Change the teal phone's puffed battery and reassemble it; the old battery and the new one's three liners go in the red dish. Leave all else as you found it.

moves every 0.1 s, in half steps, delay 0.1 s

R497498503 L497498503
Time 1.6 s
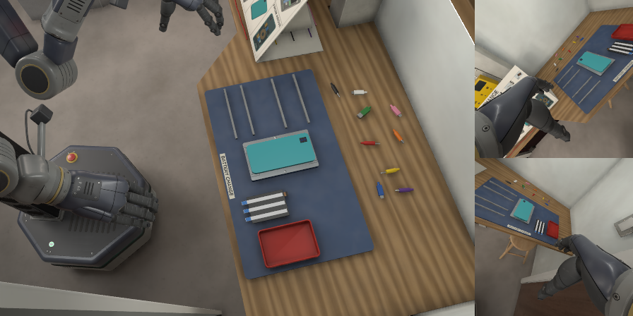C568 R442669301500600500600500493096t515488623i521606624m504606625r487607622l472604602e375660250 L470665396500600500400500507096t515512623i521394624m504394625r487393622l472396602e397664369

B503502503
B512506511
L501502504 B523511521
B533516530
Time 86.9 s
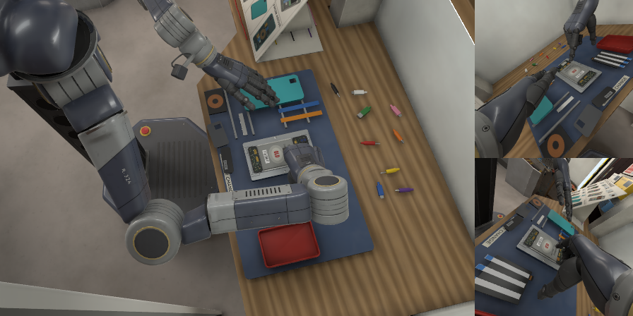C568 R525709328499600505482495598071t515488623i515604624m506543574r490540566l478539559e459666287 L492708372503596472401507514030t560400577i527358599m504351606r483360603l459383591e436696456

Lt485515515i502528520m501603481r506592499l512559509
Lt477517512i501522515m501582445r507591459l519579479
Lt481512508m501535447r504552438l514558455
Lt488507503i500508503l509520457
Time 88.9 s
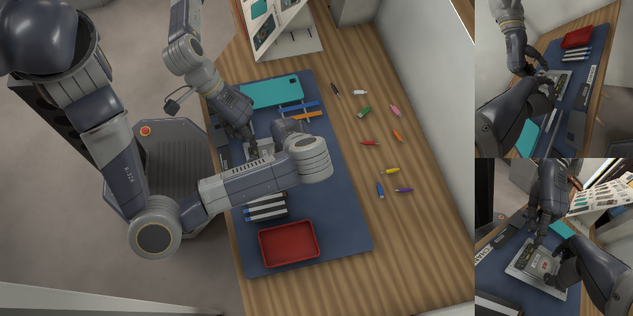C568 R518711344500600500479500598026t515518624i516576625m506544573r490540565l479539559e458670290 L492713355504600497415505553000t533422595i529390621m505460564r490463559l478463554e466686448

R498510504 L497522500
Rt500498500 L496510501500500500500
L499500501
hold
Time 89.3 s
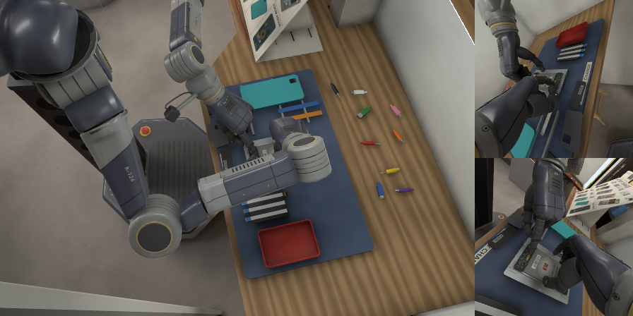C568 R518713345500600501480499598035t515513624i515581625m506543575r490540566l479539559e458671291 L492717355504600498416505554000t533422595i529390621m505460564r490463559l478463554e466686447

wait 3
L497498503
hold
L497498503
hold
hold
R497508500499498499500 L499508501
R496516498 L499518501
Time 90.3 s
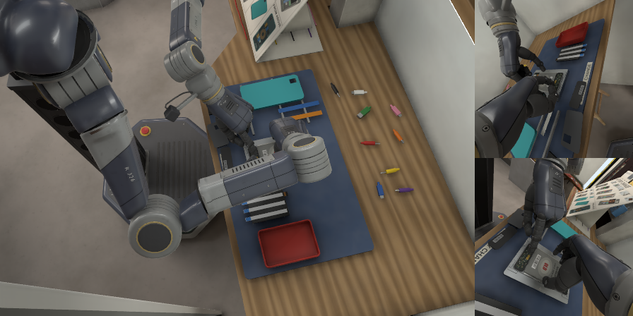C568 R518713345500600501480499598035t515512624i515581625m506543575r490540566l479539559e458671291 L492716355504600498416505554000t533422595i529390621m505460564r490463559l478463554e466686447

R497518500 L497520503
R499514501 L497516503
L496520504
L497524503
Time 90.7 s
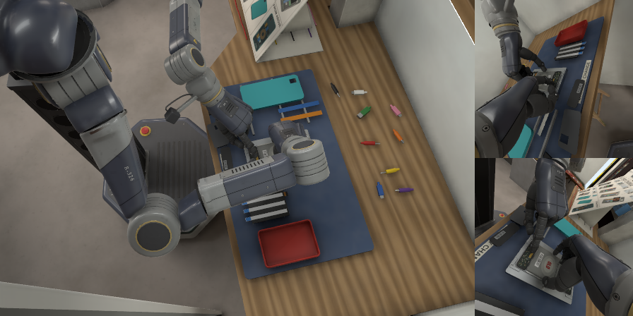C568 R518717344500600500479500598035t515512624i515581625m506543575r490540566l479539559e457672291 L492719355505600496416506554000t533422595i529388621m505460564r490463559l478463554e464687448

L497524503i500503501
L500522503e509496498
Li501505502
hold
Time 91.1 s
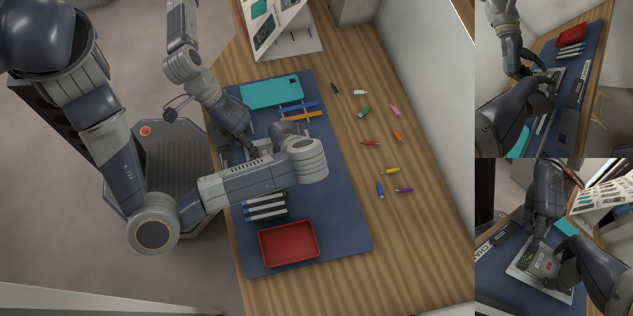C568 R518717345500600500479500598036t515511624i515581625m506543575r490540566l479539559e457672291 L492720355508600494416510554000t533422595i528387620m505460564r490463559l478463554e462688450

Rt500505500i500496500 Li501506502
Rt500513500i500488500 Li501506503
Rt500508500i500493500m500500499r500500499
R499502499t501509499i501492499m500500497r500500498l500500498 Li500507503
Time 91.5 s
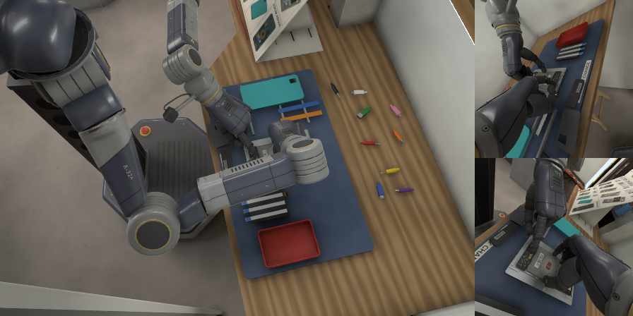C568 R518716344501600500479500598030t515515625i515576626m506543575r490540566l479539559e457672291 L492720355508599494416510554000t533422595i529388620m505460564r490463559l478463554e462688450

Rt501510499i501493499r500500497
Rt501511499i501492499m500500497r500500497l501500497
Rt501512498i501490498m500500497r500500497 Li500507502
Rt501513498i502489498m500500497r500500497l501501498 Li500508503
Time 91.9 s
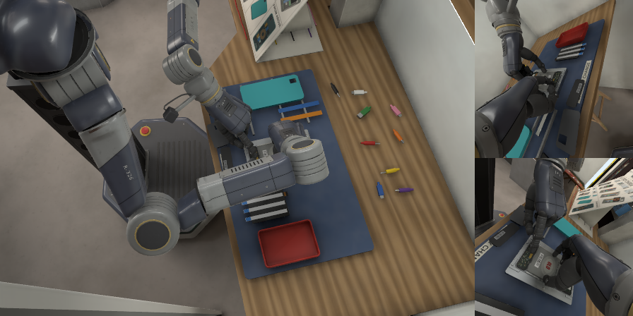C568 R518716344501600500479500598029t515515625i515576625m506543571r490540563l479539557e457672291 L492720355508599493416510554000t533422595i529388621m505460564r490463559l478463554e462688450

Rt501514498i502488498m500500497l500501498
Rt501516498i502487498m500500497r500501498 Li500509503
Rt501517497i502485497r500501498l500501498
hold
Rt501519497i502483497m500501498r500501498l500501498 Li500509503
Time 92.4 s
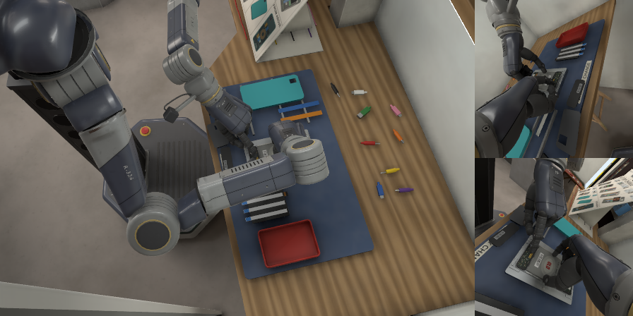C568 R518716344501600500479500598029t515516625i515577625m506543566r490541559l479541553e457672291 L492720355508599493416510554000t533422595i529389621m505460564r490463559l478463554e462688450

Rt501520496i502482496
R499500499t501521496i502481496m500501498r500501498 Li500509503
Rt501522496i502480496m500501498l500500499 Li500510503
R499496499
R497494500
R499492501r499501499
R499490501
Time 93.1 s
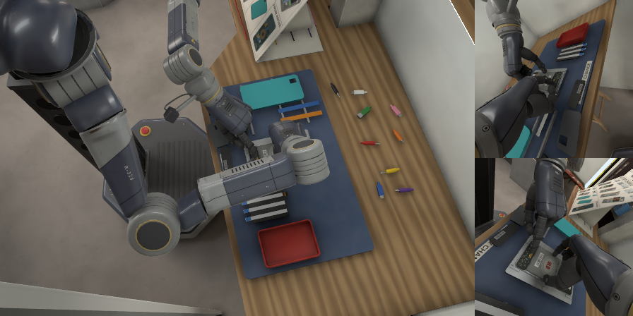C568 R518716344500600500479500598030t515516625i515577625m506545563r490542557l478541552e457672291 L493720355508599493416510554000t533422595i529390621m505460564r490463559l478463554e463688450

R499494499
R499494499 Li499510504
R500492500e505492493
R501490499 L497518503i499511504
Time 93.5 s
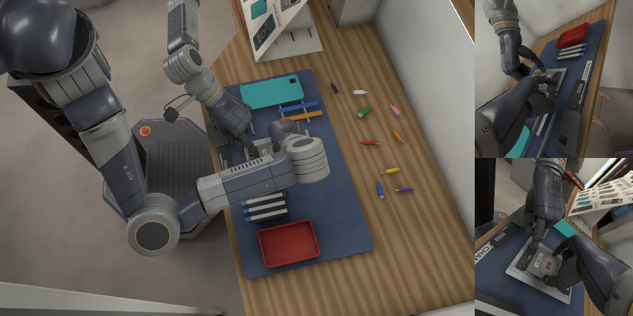C568 R518714344500600500479500598030t515516625i515577625m506545563r490543556l478541551e457672291 L492720355508599493416510554000t533422595i529389621m505460564r490463559l478463554e463688450

R500482494 L497508503
R499476487 L499494501i499510503
R501480465 L499480501
R502486439 L499470501504502504500i499508502
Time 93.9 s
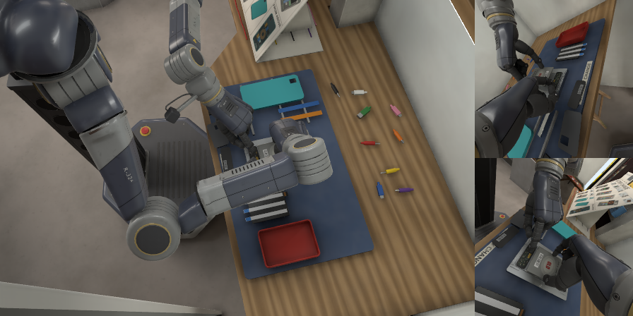C568 R518711342500600500479500598030t515516625i515577625m506545563r490543556l478541551e458670289 L493718355506600496416507554000t533422595i529395623m505460564r490463559l478463554e464688449

R502488418 L506468492501512504500i500498499
R501490405e489474475 L517472480498522504500i501492498
R504494400e493470474 L526484472497530505500i501491497
R503496398e497472479 L530494468495534507500
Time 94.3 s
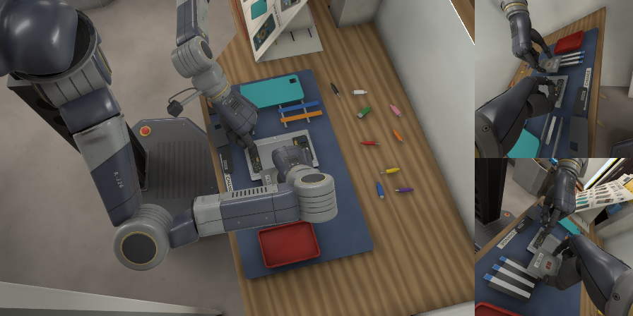C568 R519708322501600500479500598030t515516625i515577625m506545563r490543556l478541551e455666285 L495712351502600496423505564000t533422595i529394623m505460564r490463559l478463554e469684447

R504498400e502474482 L533498468495536507500i500498499
R503500401e508474485 L533498468495536507500
R501500408e512472487 L532498466494536505500
R500502419e518472490 L532498466494536505500
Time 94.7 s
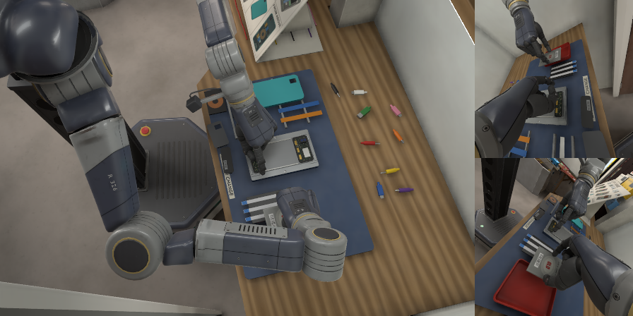C568 R520708300500600501479499598030t515516625i515577625m506545563r490543556l478541551e454660281 L502712343495600494443503582000t533422595i529390621m505460564r490463559l478463554e478678446

R502516448e516486497 L532500466494536505500
R500526479e511498503 L533500468494534505500
R499518496 L532504469495532507500
L527508473494530505500
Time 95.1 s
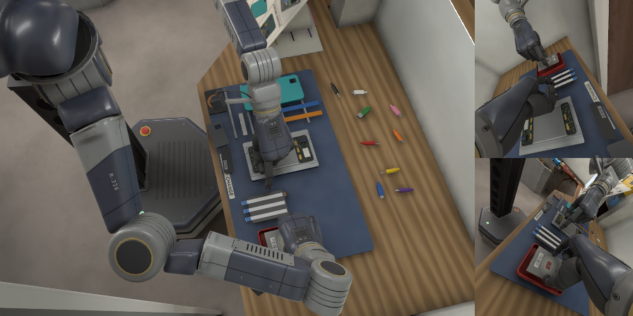C568 R521712290500600501479499598030t515516625i515577625m506545563r490543556l478541551e456657279 L510712335489599493467503594000t533422595i529390621m505460564r490463559l478463554e485670440

R497500503 L514522485494520502500
L503532495
L499524501
L498508504500500500500
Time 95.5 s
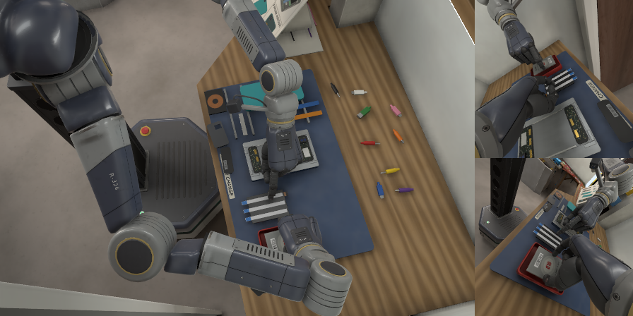C568 R521713290500600500479500598030t515516625i515577625m506545563r490543556l478541551e456657280 L513718332486599492478505597000t533422595i529390621m505460564r490463559l478463554e486667434

hold
hold
R498508504
R498516504
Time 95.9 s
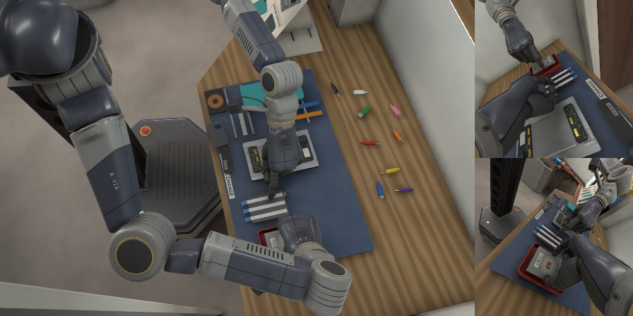C568 R521713290500600500479500598030t515516625i515577625m506545563r490543556l478541551e456657280 L513718332486599492478505597000t533422595i529390621m505460564r490463559l478463554e485668434

R497518503
R497516503
R497514503
R499512501
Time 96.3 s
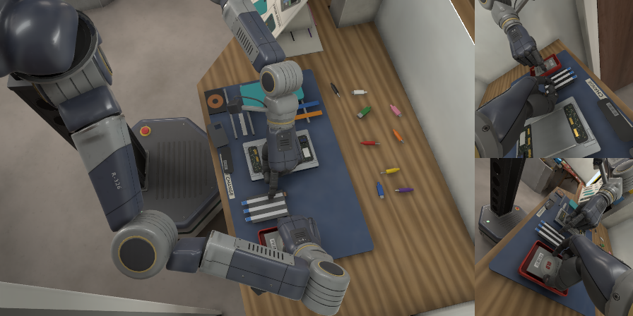C568 R521717290500600500479500598030t515516625i515577625m506545563r490543556l478541551e457659281 L513718332486599492478505597000t533422595i529390621m505460564r490463559l478463554e485668434

hold
R497500503
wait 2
Rt501520496i501481496
Rt501512498i501489498m500499504r500498504l500500501
Rt500503500i500498500m500499508r501496506l501498506
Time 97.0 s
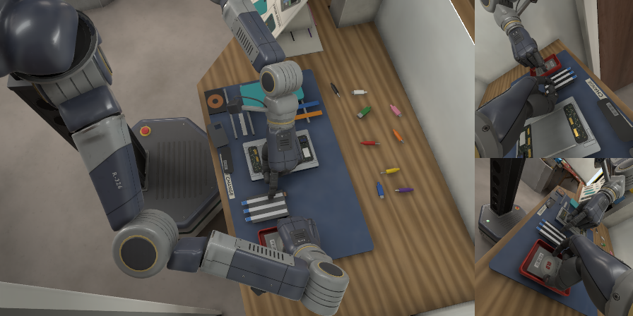C568 R521719290500600500479500598030t515516625i515577625m506545563r490543556l478541551e457659281 L513718332486599492478505597000t533422595i529390621m505460564r490463559l478463554e485668434

Rt500499500i500501500m500500508r500499505l500498504
Rm500500506r500500503
R499498501m500499504r500500502l500500502
R499494501i499502500r500499503
